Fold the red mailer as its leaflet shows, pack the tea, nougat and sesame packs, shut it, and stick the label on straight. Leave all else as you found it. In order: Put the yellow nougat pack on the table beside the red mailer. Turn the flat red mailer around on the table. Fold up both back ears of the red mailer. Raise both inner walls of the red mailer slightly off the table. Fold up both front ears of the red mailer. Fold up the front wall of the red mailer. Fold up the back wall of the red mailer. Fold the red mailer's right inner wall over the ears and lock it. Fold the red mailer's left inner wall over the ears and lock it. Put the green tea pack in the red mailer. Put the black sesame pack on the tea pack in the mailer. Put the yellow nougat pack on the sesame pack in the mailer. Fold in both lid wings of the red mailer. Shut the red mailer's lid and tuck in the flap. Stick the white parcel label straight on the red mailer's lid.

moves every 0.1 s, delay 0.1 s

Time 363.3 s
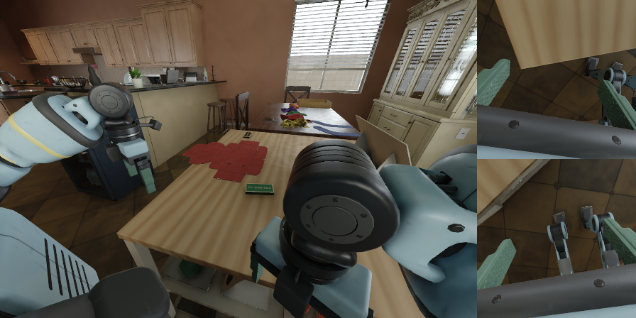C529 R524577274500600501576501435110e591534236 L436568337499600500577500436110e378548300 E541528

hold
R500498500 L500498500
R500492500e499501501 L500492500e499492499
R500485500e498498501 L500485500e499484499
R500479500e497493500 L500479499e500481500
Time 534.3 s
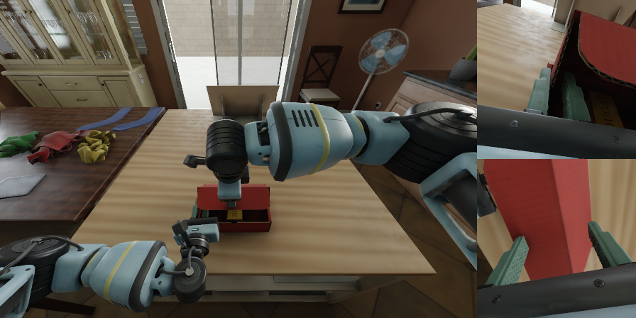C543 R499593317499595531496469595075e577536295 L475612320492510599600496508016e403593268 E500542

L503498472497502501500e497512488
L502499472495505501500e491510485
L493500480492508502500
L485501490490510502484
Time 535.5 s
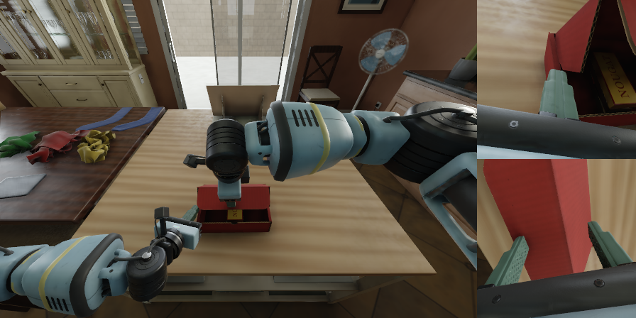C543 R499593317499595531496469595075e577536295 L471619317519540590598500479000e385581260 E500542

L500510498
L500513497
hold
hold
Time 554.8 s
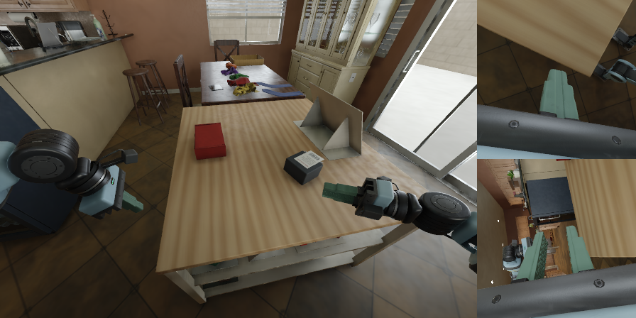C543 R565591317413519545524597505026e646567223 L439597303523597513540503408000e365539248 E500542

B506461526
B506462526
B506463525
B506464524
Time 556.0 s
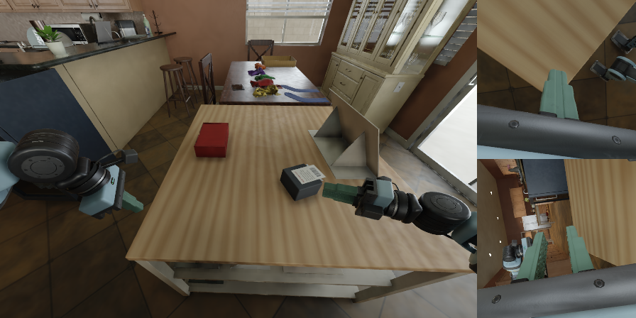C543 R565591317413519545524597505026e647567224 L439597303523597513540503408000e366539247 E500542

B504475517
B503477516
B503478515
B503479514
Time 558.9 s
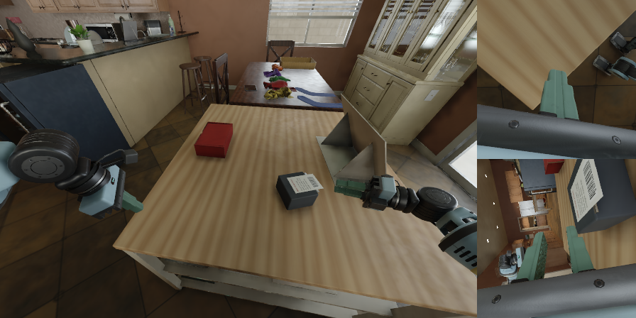C543 R588607334413519545524597505026e639586232 L439597303523597513540503408000e367539247 E500542

R517525529
R511522526
R507517521
R503510512
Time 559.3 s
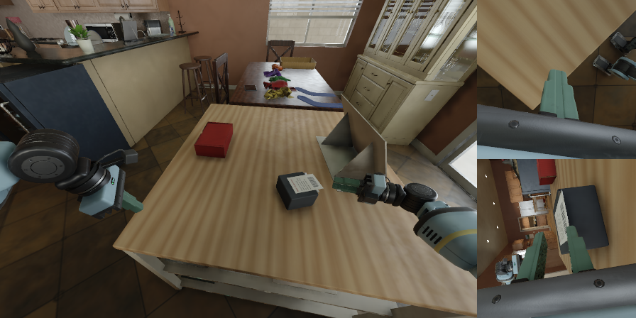C543 R592615344412519544523597505026e632591242 L439597303523597513540503408000e367539247 E500542

hold
hold
hold
R493504502499500502500
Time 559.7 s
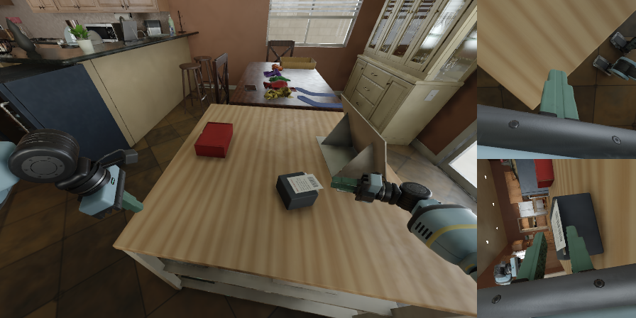C543 R593617346412519544524597505026e629592246 L439597303523597513540503408000e367539247 E500542

R485507505499500504500
R480507507499500505500
R481505507499500504500
R485503506
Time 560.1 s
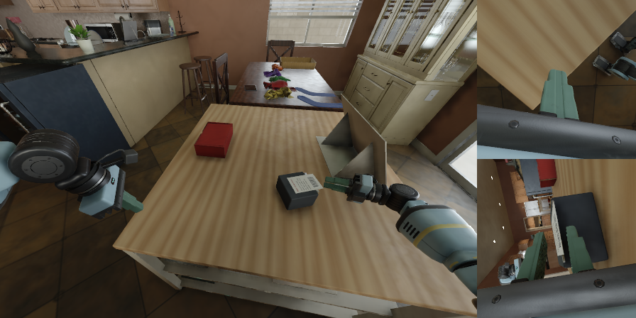C543 R585619348411514544518598504026e625595249 L439597303523597513540503408000e367539247 E500542

R489501505e497500504
R491500505e499499503
R493500504e498500503
R495500502
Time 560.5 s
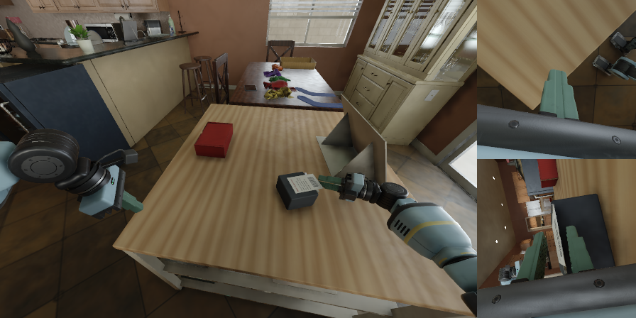C543 R582619350411514544517598503026e624595250 L439597303523597513540503408000e367539247 E500542

hold
hold
R500500500500500501474
hold
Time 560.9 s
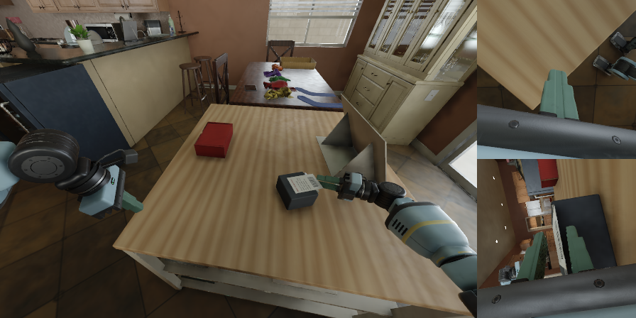C543 R581620351411514544517599504019e623595251 L439597303523597513540503408000e367539247 E500542

hold
hold
hold
hold
R503489501500501499500
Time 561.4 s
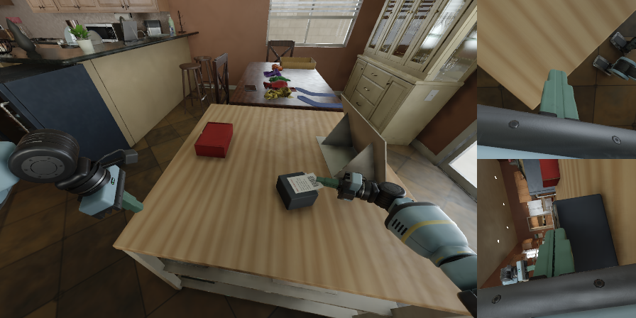C543 R581619351411513544516599504000e623596251 L439597303523597513540503408000e367539247 E500542

R505475501
R507461501
R503456500
R491465496500505500500e518487486
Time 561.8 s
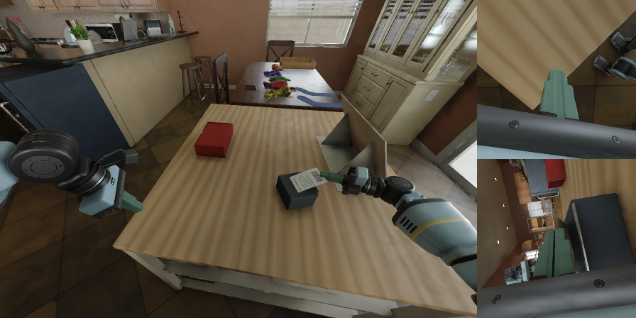C543 R582609351412514545517599504000e627592249 L439597303523597513540503408000e367539247 E500542

R480479493500511500500
R475491491500514500500
R476495492500516500500
R477498492500518500500
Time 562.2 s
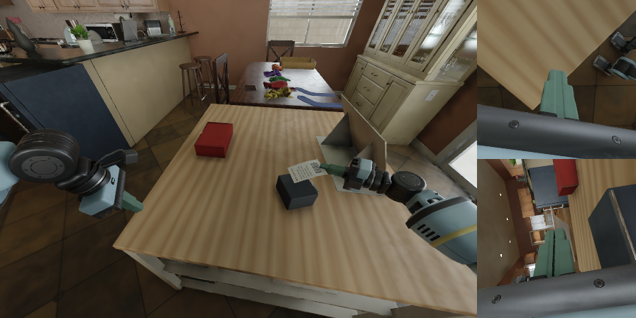C543 R575599348420514558518598500000e635588239 L439597303523597513540503408000e367539247 E500542

R478498492500517500500
R483498494500513500500
R489498497501509500500
R490497497501507501500
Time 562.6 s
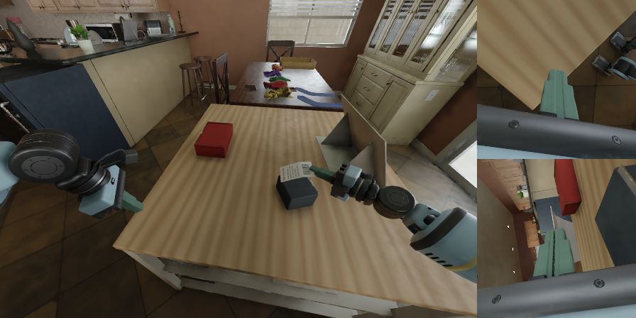C543 R566598345435514574517598496000e640580237 L439597303523597513540503408000e367539247 E500542

R489497496501506501500e508470514
R493498496500508500500e506470515
R490499495500512500500e502476516
R485500493499516500500
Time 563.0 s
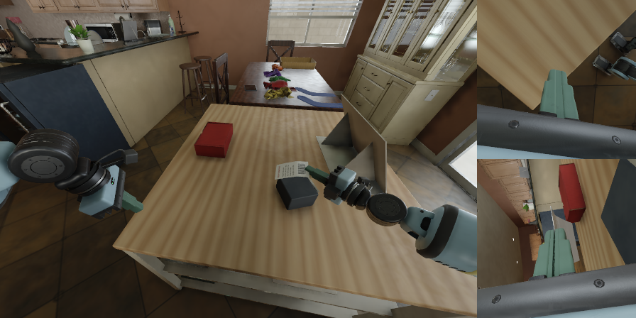C543 R563596343442512580516599496000e643570242 L439597303523597513540503408000e367539247 E500542

R480501491499518500500
R479501491499518499500
R479499491500518499500
R480498491500518500500
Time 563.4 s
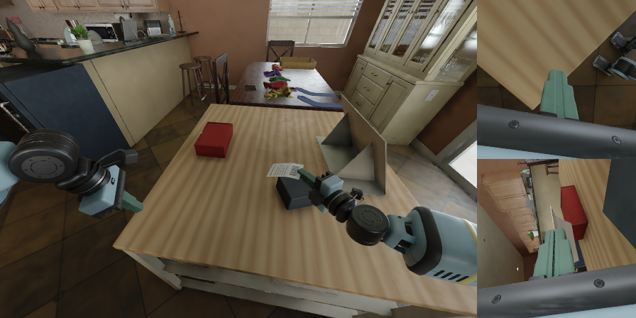C543 R554596339467514593515598491000e637571253 L439597303523597513540503408000e367539247 E500542

R481498491500518500500
R481497491501518500500
R480498490500518500500e460526528
R480498489500519500500e455526527
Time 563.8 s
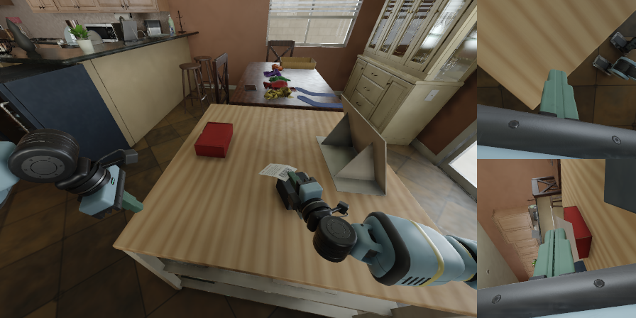C543 R546596335489514598512598488000e627580261 L439597303523597513540503408000e367539247 E500542

R481498489501519500500e451530521
R481498489501518500500e448534513
R481498489500516500500e450532506
R481498490500513500500e454527501
